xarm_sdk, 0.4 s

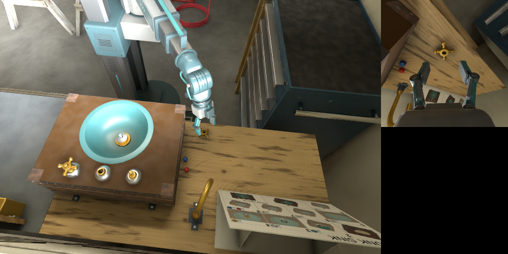R 400 -530 65, 19 -19 -96, 70 71 0, 66. Camera 362 -970 823, -3 49 -87, 99 11 3
arm.set_servo_cartesian([400.2, -530.3, 64.8, 179.9, 15.7, 135.5])
arm.set_gripper_position(587)

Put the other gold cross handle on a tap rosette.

arm.set_servo_cartesian([400.4, -531.4, 31.9, 179.9, 15.7, 135.5])
